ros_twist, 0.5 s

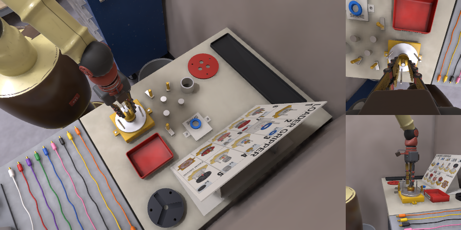R 521 11 110, 1 0 -100, -31 -95 0, 26. Base. Camera 851 -189 784, -23 35 -91, 89 45 -5

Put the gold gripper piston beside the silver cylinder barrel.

twist: {linear: {x: 0.000, y: 0.001, z: -0.002}, angular: {x: 0.00, y: 0.00, z: 0.00}}
gripper: {position: 0.000}
cmd_vel: {linear: {x: 0.000, y: 0.000}, angular: {z: 0.000}}
